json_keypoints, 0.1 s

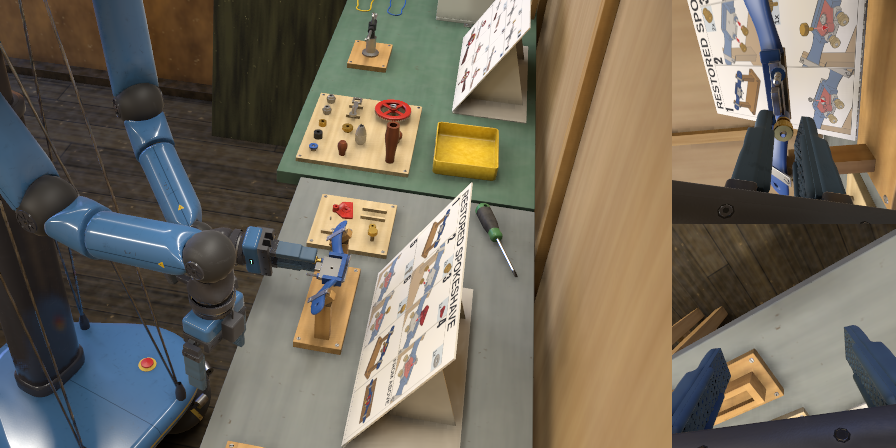R 613 -210 132, 0 0 -100, 0 100 0, 94. L 604 96 103, 95 31 0, -8 27 -96, 21. Base. Camera 1166 -887 1157, -35 68 -65, 87 49 4
{"right": {"points": [613.4, -209.9, 251.6, 613.4, -267.0, 131.6, 613.4, -153.0, 131.6]}, "left": {"points": [490.3, 58.2, 102.4, 602.5, 101.4, 83.4, 605.9, 90.6, 122.4]}, "base": [0.0, 0.0, 0.000]}

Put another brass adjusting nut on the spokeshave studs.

{"right": {"points": [613.3, -209.8, 251.8, 613.3, -266.8, 131.8, 613.3, -152.8, 131.8]}, "left": {"points": [487.4, 57.6, 103.3, 599.3, 101.9, 79.8, 603.4, 88.9, 127.4]}, "base": [-0.2, 0.0, 0.000]}
